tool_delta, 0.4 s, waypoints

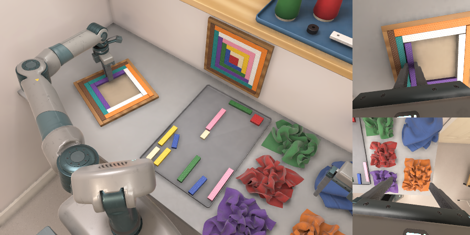R 451 890 330, 0 100 0, 72 0 -70, 128. L -327 1141 1067, 2 100 1, 55 0 -84, 21. Camera 1172, -1 81 59, 100 1 0

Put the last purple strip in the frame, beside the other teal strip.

R500500500500500499500 L500495500500498500479
